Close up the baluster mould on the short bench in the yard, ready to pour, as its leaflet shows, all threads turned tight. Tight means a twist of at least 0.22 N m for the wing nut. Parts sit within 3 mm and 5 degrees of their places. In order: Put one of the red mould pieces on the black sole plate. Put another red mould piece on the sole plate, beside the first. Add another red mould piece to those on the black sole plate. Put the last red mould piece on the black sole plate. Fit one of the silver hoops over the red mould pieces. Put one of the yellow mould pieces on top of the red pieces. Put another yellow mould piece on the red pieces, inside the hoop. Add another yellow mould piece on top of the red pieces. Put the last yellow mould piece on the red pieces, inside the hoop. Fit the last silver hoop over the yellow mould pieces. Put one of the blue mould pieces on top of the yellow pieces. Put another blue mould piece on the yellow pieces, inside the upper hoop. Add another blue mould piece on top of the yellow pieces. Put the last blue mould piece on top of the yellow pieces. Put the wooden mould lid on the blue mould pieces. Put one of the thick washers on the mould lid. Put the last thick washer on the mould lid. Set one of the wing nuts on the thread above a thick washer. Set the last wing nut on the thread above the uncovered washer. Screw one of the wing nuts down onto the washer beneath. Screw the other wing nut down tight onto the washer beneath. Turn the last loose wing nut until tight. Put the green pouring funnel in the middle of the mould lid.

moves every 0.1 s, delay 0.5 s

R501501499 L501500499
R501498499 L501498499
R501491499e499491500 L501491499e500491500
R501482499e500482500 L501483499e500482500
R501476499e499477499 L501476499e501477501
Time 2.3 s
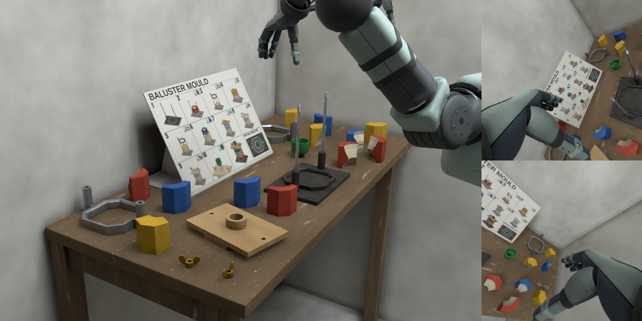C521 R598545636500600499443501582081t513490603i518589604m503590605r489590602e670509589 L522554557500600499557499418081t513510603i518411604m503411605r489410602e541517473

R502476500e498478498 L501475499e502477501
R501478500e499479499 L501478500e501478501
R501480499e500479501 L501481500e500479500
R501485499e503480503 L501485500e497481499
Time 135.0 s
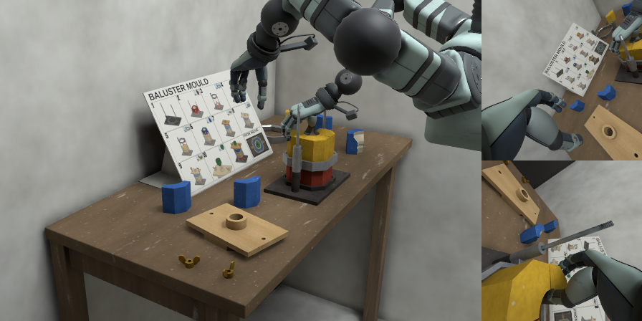C521 R537613591476595521405482475031t513516605i520560605m505560605r492536546e605523628 L504569517500600500562500422053t513493605i520428606m505428605r492466555e543527437

Rt500494500i500506500m500506500r500499503
Rt500493500i500509500m500509500r500498505
Rr500498506
Rt500498500m500504500r500499505
Rr500499504
hold
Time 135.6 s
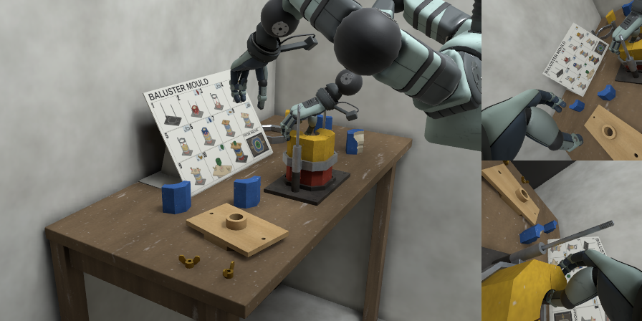C521 R537613591476595521405481475038t513513605i520563605m505564605r492536546e605523628 L504569517500600500562500422053t513493605i520428606m505428605r492466555e543527437

hold
R502500500r500500501
hold
R501500500
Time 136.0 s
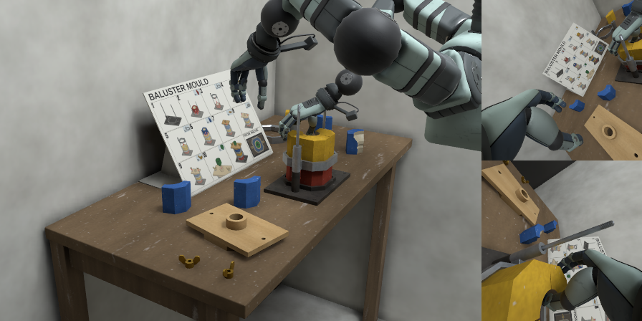C521 R537613591476595521405481475051t513507605i520571605m505571606r492534553e605523628 L504569517500600500562500422053t513493605i520428606m505428605r492466555e543527437

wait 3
R501493500e504497501
R501485500t500499500i500501500m500501500e507491500
R502479500e509485498
R502476500e509483496
R501479500e509486497
R501485500
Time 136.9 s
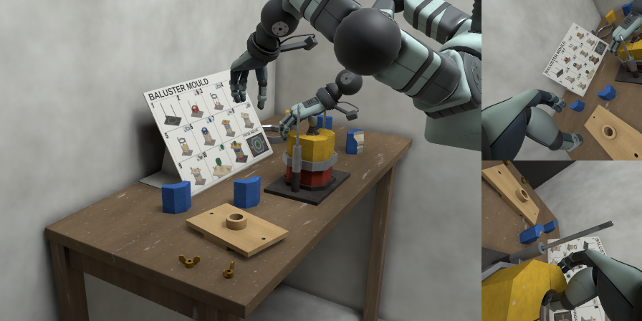C521 R537613591476595521405481475051t513507605i520571605m505571606r492534555e605523628 L504569517500600500562500422053t513493605i520428606m505428605r492466555e543527437

R501492500
hold
hold
hold
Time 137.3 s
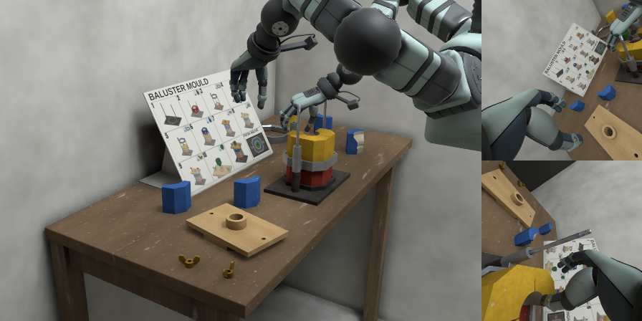C521 R537604591476595521405481475053t513507605i520572605m505572605r492534555e609518628 L504569517500600500562500422053t513493605i520428606m505428605r492466555e543527437

B503498500
B513492500
B526485500
B537479500
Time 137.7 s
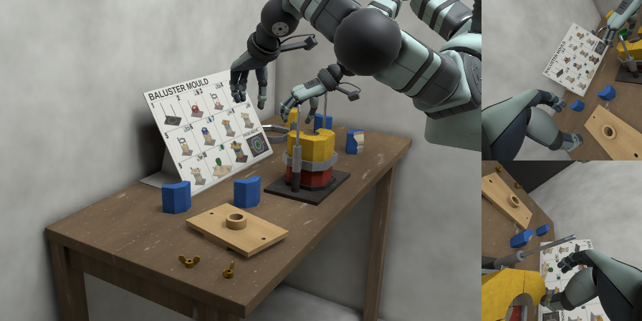C521 R537600591476595521405481475053t513507605i520572605m505572605r492534555e611515627 L504569517500600500562500422053t513493605i520428606m505428605r492466555e543527437

B542475500
B542475500
B537479500
B526485500
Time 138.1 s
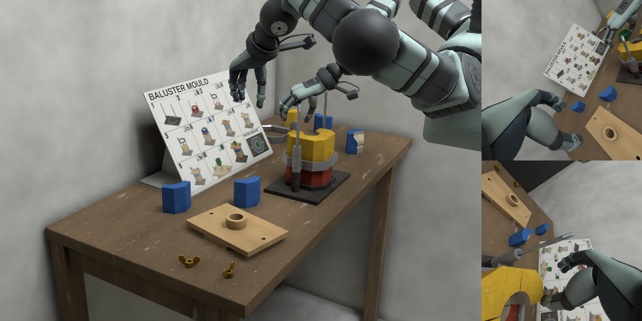C521 R536600594475594522405481475053t513507605i520572605m505572605r492534555e610515629 L503569520500600501562500422053t513493605i520428606m505428605r492466555e542527440

B513493500
hold
hold
hold
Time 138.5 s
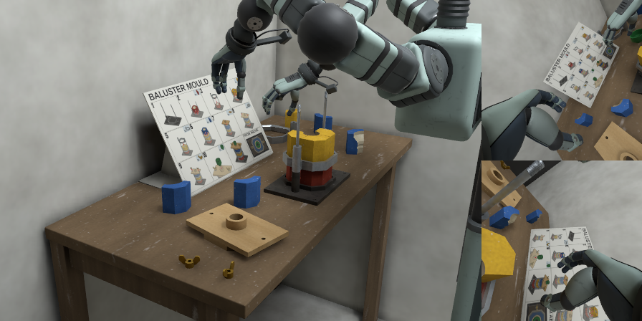C521 R525601614476595521405481475053t513507605i520572605m505572605r492534555e601515646 L492570540500600500562500422053t513493605i520428606m505428605r492466555e533527457

hold
hold
hold
hold
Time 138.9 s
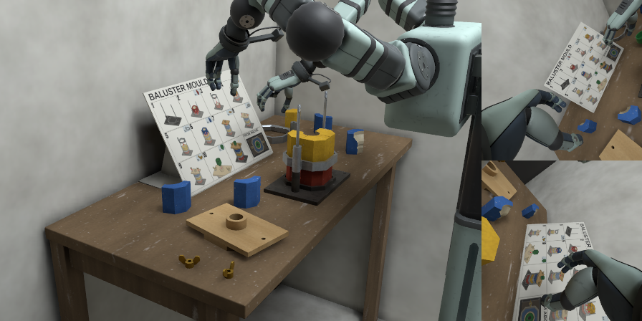C521 R523600618476595521405481475053t513507605i520572605m505572605r492534555e597515653 L490569544500600500562500422053t513493605i520428606m505428605r492466555e529527464

hold
hold
R503497508500502499500
R505493516499504499500
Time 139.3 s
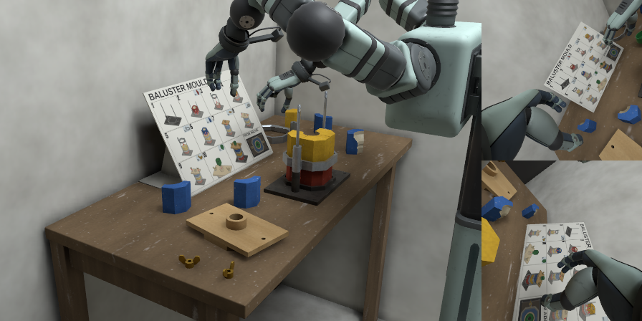C521 R522600618476595521405481475053t513507605i520572605m505572605r492534555e597515653 L490570544500600500562500422053t513493605i520428606m505428605r492466555e529527464

R508492526499506498500
R510494535499508497500
R511496545498512496500
R513498552497514495500
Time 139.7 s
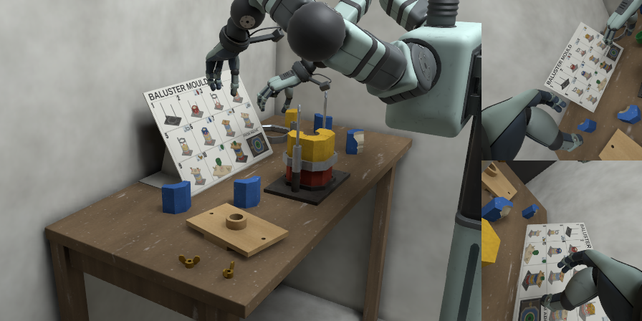C521 R523600618476595521405482475053t513507605i520572605m505572605r492534555e597515653 L490569544500600500562500422053t513493605i520428606m505428605r492466555e529527464

R514498556496517494500e525504514
R515499558496518494500
R515500559496519494500
R515500560495520494500
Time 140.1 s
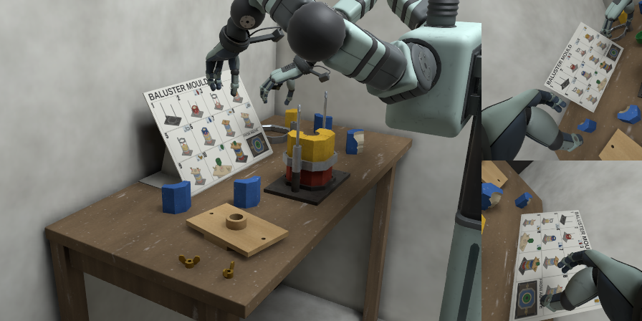C521 R526597631482596522402485485053t513507605i520572605m505572605r492534555e604513657 L490569544500600500562500422053t513493605i520428606m505428605r492466555e529527464

R514500560494521495500
R514500560494521496500
R515500560494520496500
R516500560493520496500e500510506
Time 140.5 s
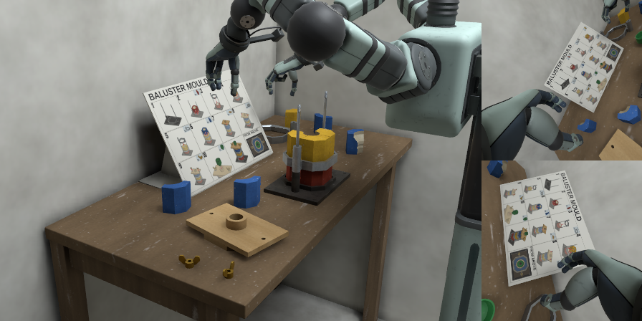C521 R532596655495598519401493511053t513507605i520572605m505572605r492534555e614515662 L490569544500600500562500422053t513493605i520428606m505428605r492466555e529527464

R515502559493519497500e495513506
R515505559493519497500
R515510559494518498500
R514517556494517499500
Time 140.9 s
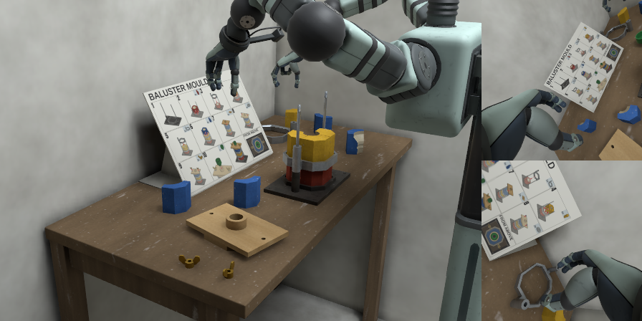C521 R538597680507599509409503541053t513507605i520572605m505572605r492534555e619516665 L490569544500600500562500422053t513493605i520428606m505428605r492466555e529527464

R512527545495514499500
R509535533496512499500
R505536518498508500500
R502533507499504501500
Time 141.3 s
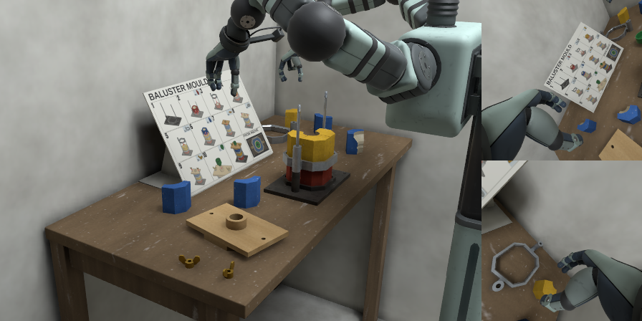C521 R545598706513599495424513564053t513507605i520572605m505572605r492534555e618521667 L490569544500600500562500422053t513493605i520428606m505428605r492466555e529527464

R501524501
R501516499500501500500
R500509499
R500505499
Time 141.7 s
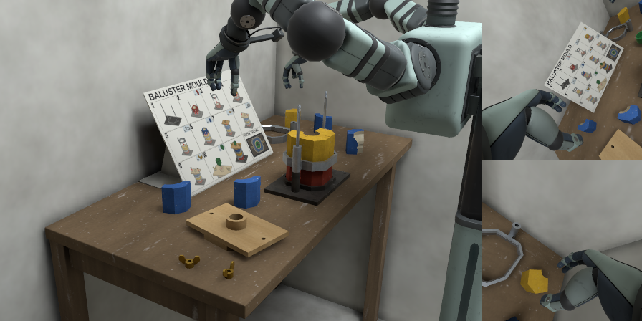C521 R549610723513598485439520576053t513507605i520572605m505572605r492534555e609532668 L490569544500600500562500422053t513493605i520428606m505428605r492466555e529527464

hold
hold
R501501499
hold
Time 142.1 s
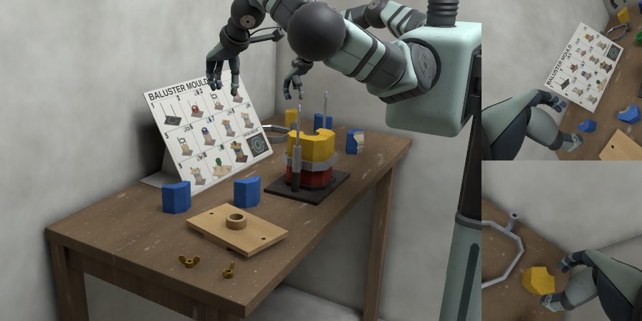C521 R549619724513598484440521578053t513507605i520572605m505572605r492534555e606539669 L490569544500600500562500422053t513493605i520428606m505428605r492466555e529527464

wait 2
R501509499
R502519499500500501500
R502525499
R501525499t500501500i500498500m500498500
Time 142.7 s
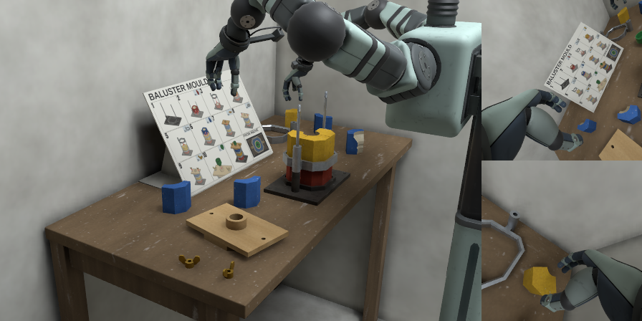C521 R549620724512598484440520578053t513507605i520572605m505572605r492534555e606540669 L490569544500600500562500422053t513493605i520428606m505428605r492466555e529527464

R500522499t500500499i500499500m500499500
R501517499t500508499i500495500m500496499r500500499
R501509500t500501500i500498500m500499500r499500500
R501503500t500502500i500496500m500496500r499500500
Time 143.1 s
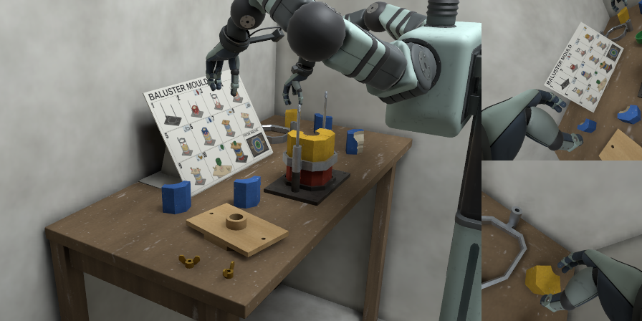C521 R549624723512598484440520578053t513507605i520572605m505572605r492534555e606542670 L490569544500600500562500422053t513493605i520428606m505428605r492466555e529527464

Rt500504500i500495500m500493500r500500501
Rt500506500m500490500
Ri500495500m500495500
Rt500504500i500495500m500496500
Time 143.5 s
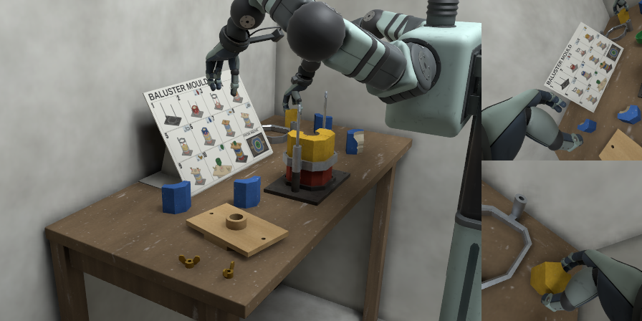C521 R550634723512598484440520578046t513510604i520569605m505570605r492534555e604547670 L490569544500600500562500422053t513493605i520428606m505428605r492466555e529527464

Rt500501500i500499500m500498499
Rt501516497i499493499m500492497r500500498
Rt502529491i499487497m500486495
R501499500t503535487i498483495m500483493r500500497
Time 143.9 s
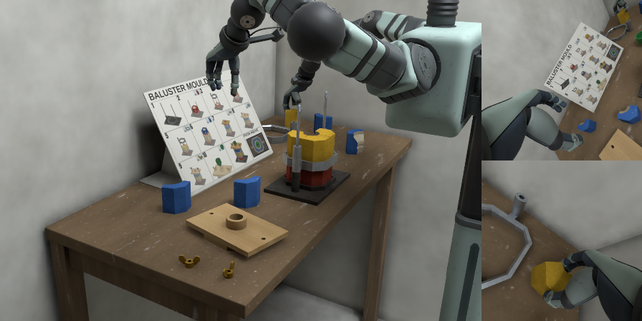C521 R549634723512598484440520578037t513514604i520564605m505562605r492534556e604548670 L490569544500600500562500422053t513493605i520428606m505428605r492466555e529527464

R501493500
R501484499500499500500t503531489i499483495m499482494r500500498
R501474497500496500500t502523493i500487497m499486496r500500498
R500466492500492500500t502521494i500489497m499487496r500500498
R500462479500484500500i499489498m499488497r500500498e520471502
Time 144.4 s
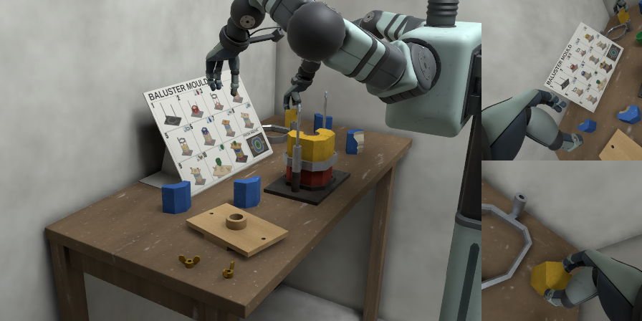C521 R550634723512598484440520578032t513517604i520562605m505561605r492534554e604548670 L490569544500600500562500422053t513493605i520428606m505428605r492466555e529527464

R500463465500477500500t502520495i499490498r500500498
R499468455500471500500t501519495r500500498
R499473449500468500500t501517496i499491498m498489496r500501498
R498479448500467499500t501516497i499492499m499490497
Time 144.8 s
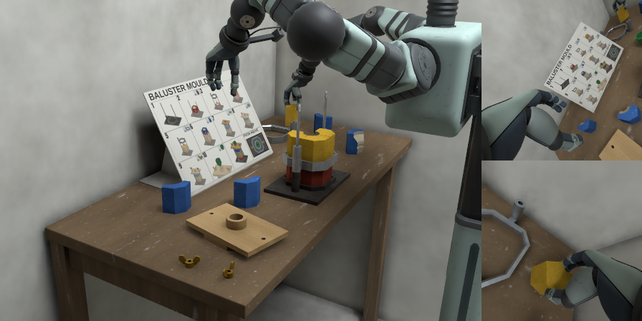C521 R550628723512598484438520576031t513517604i520561605m506561605r492534552e606544670 L490569544500600500562500422053t513493605i520428606m505428605r492466555e529527464

R499482449500467499500t501515497m499491497r500501499
R499485451500467500500t501517496r500501499
R499486452499468500500i500492498m499491497
R499487453499468499500e502490495
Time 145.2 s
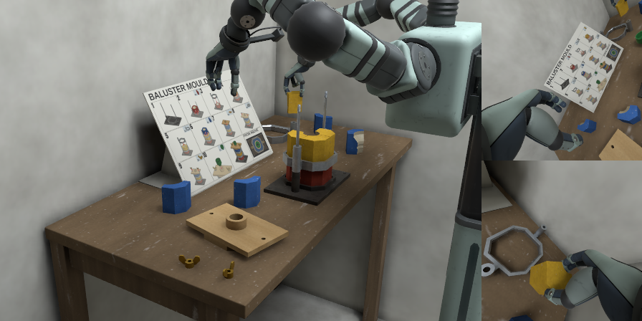C521 R549613710516598489418520553032t513517604i520561605m506561606r492534549e616531671 L490569544500600500562500422053t513493605i520428606m505428605r492466555e529527464

R499487454500467500500t501519496i500491498m499490497r500501499
R500487455500467500500t502521495i499490498m499489496
R500486455500468500500t502523494m499488496
R499487454500468499500
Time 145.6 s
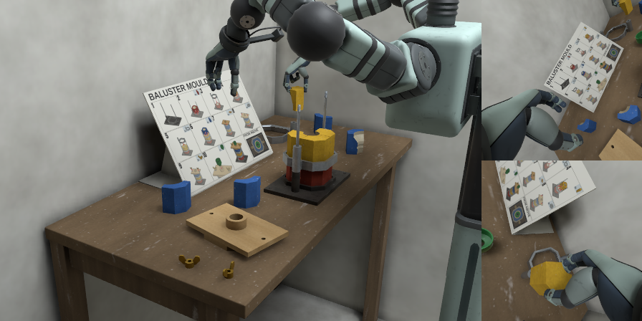C521 R548605692520598497403520515032t513516604i519561606m506560605r492535548e622522669 L490569544500600500562500422053t513493605i520428606m505428605r492466555e529527464

R499487454500468499500
R500487454499467500500
R500486454499467500500
R500486452500468500500t501521494m500489496
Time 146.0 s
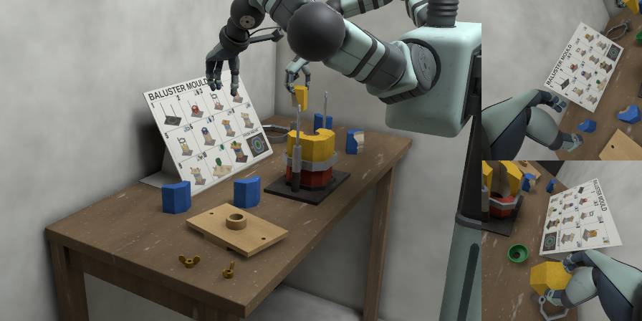C521 R548600672519598507408520467032t513516604i520561605m505560605r492536547e623517666 L490569544500600500562500422053t513493605i520428606m505428605r492466555e529527464

R500486451500468500500e481487482
R500486448500468500500e480488481
R500486446500468500500
R500487445500470500500
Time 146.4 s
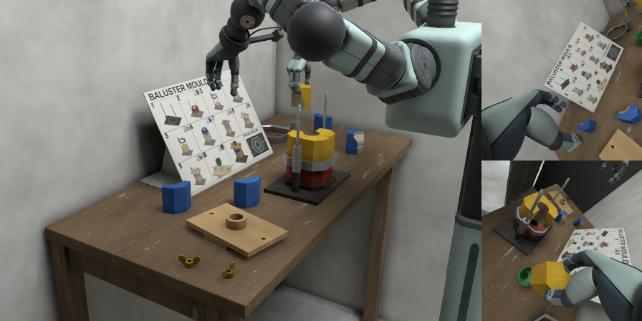C521 R547594653514598515433521428032t513516604i519561605m505560605r492536547e618511661 L490569544500600500562500422053t513493605i520428606m505428605r492466555e529527464

R500491447500473499500t501520495i500490498
R500504461500481499500
R501516476499489500500
R501519490499495500500
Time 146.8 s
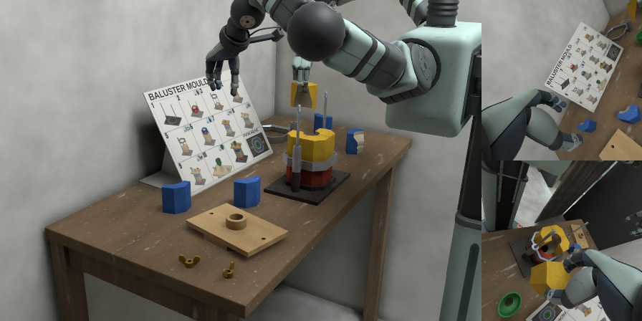C521 R546587630504598520480520404032t513517604i519561605m505560605r492536547e610505653 L490569544500600500562500422053t513493605i520428606m505428605r492466555e529527464

R501514498
R501509501t500519496i500491498m499490497
R502505500
hold
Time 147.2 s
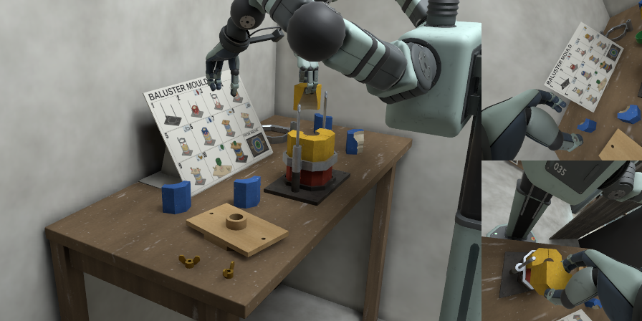C521 R545584609497598520518521404032t513517604i520561605m505560605r492536547e600501642 L490569544500600500562500422053t513493605i520428606m505428605r492466555e529527464

R501501500
Rt502519495
hold
hold
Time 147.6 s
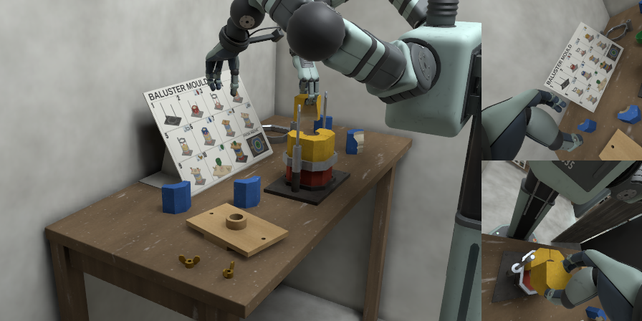C521 R545590606496598519523520405032t513516604i520561605m505560605r492536547e597503641 L490569544500600500562500422053t513493605i520428606m505428605r492466555e529527464

R501507499498500502500
R501514499497500503500t501521495m500489497
R502519499i499490498
R501522499m499489496
R501524499499500500500t502521495
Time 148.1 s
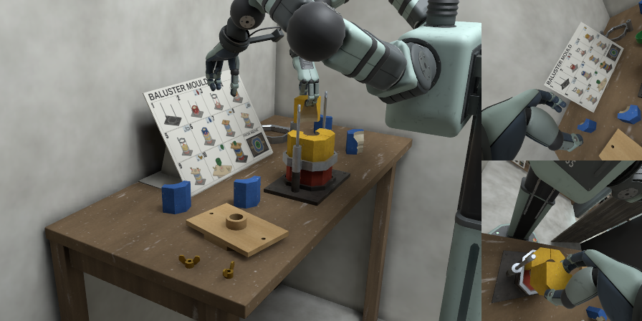C521 R545590606496598519523520405032t513516604i520561605m505560605r492536547e596503641 L490569544500600500562500422053t513493605i520428606m505428605r492466555e529527464

R501524499t502520495i500491498e490516506
R502519500499500500500e493513506
R502512500
R501506500499500500500
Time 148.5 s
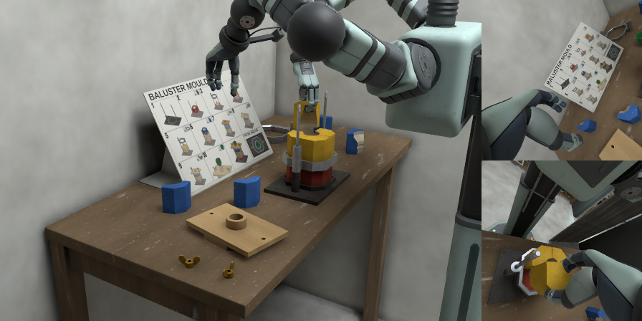C521 R545594606494598517522518404032t513516604i520561605m506560606r492536547e595506643 L490569544500600500562500422053t513493605i520428606m505428605r492466555e529527464

R501504499
hold
R501502500
hold
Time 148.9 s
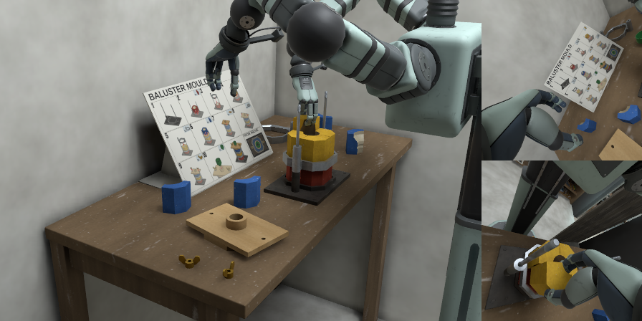C521 R545605605494599516522517404032t513516604i520561605m505560605r492536547e591512645 L490569544500600500562500422053t513493605i520428606m505428605r492466555e529527464

hold
hold
R502503499499499500500
R502507498499498500500
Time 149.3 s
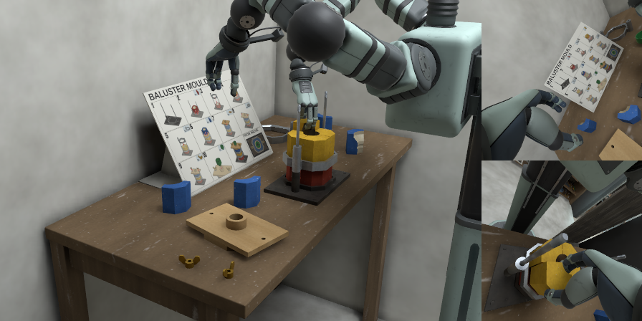C521 R545607605494599515522516404032t513516604i520561605m505560605r492536547e590513645 L490569544500600500562500422053t513493605i520428606m505428605r492466555e529527464

R502508499
R501507500500499500500
R501507500
R501506499501500501500
R501505499502500501500
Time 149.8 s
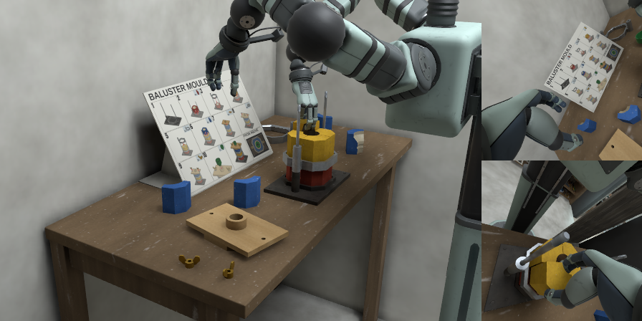C521 R545608605494599514523515404032t513516604i520561605m505560605r492536547e590513646 L490569544500600500562500422053t513493605i520428606m505428605r492466555e529527464

R502504499502500500500t501516497i500493499m500492498
Rt500505499i500498499m500497499
Rt500499500i500501500m500501500
hold
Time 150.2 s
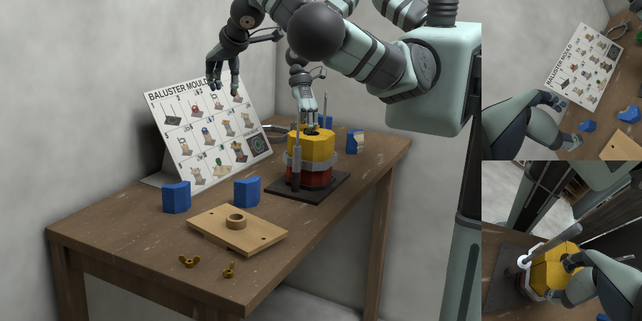C521 R545611605494599514525515404032t513516604i520561605m505560605r492536547e588515645 L490569544500600500562500422053t513493605i520428606m505428605r492466555e529527464

Ri500501500
Rt500499500i500501500m500501500
Rt500497500i500503500m500503500
Rt500493500i500507500m499508500r500499502
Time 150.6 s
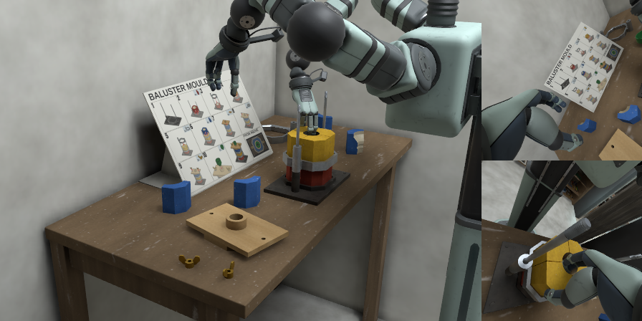C521 R545613604494599516524517404033t513516604i520561605m505560606r492536547e587515644 L490569544500600500562500422053t513493605i520428606m505428605r492466555e529527464

Rt500492500i500509500m500510500r500499504
Rt500495500i500506500m500507500r500499504
Rr500499505
Rr500499504
Rr500499504
hold
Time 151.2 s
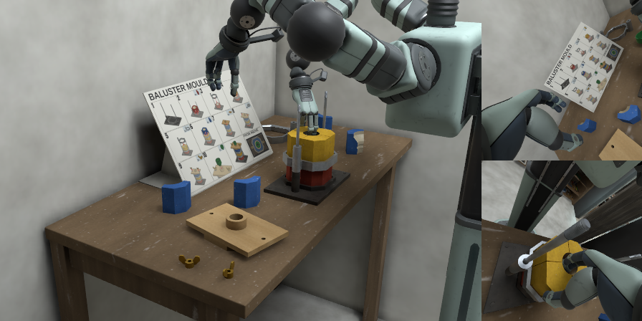C521 R545613605494599516524517404042t513511605i520566605m505565606r492536547e587515644 L490569544500600500562500422053t513493605i520428606m505428605r492466555e529527464

R501500500
hold
hold
R501500500
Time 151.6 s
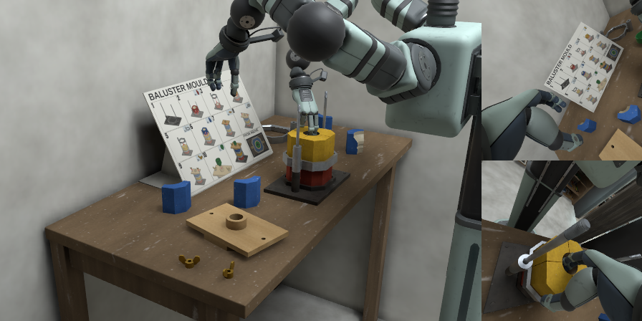C521 R545613605494599516524517404053t513507605i520572605m505572606r492535552e587515644 L490569544500600500562500422053t513493605i520428606m505428605r492466555e529527464

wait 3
R501493500
R501485500t500502500i500499500m500498500
R502477500t500505500i500495500m500495500
R502471500m500495500
R501465500t500505500i500495500m500495500
